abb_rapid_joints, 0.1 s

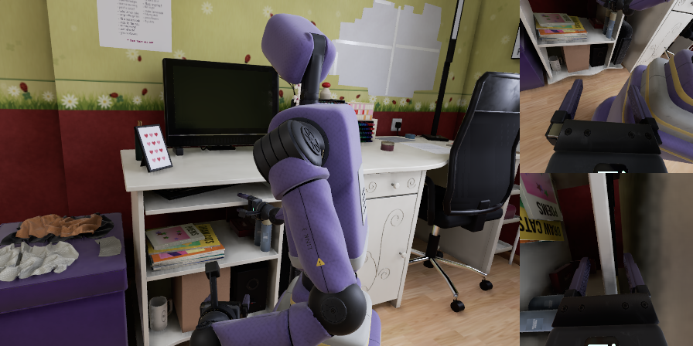R joints 9 35 -6 55 42 35 91, 413 -423 606, 95 -31 1, -1 0 100, 50. L joints -25 19 12 100 104 -78 73, 195 116 600, 26 -94 -24, -95 -29 8, 68. Torso joints 169. Camera -72 680 1062, 34 -90 -27, -93 -36 6
T_ROB_R: MoveAbsJ [8.9,34.7,-5.8,54.7,42.0,35.4,90.8], vmax, fine, tool0;
T_ROB_R: g_MoveTo 50.0;
T_ROB_L: MoveAbsJ [-24.8,18.7,11.9,100.3,103.8,-78.2,73.5], vmax, fine, tool0;
T_ROB_L: g_MoveTo 68.0;
Set_torso [169.1];

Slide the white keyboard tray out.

T_ROB_R: MoveAbsJ [10.1,34.3,-5.9,53.6,41.9,35.1,90.6], vmax, fine, tool0;
T_ROB_R: g_MoveTo 10.0;
T_ROB_L: MoveAbsJ [-24.8,18.7,11.9,100.3,103.8,-78.3,73.4], vmax, fine, tool0;
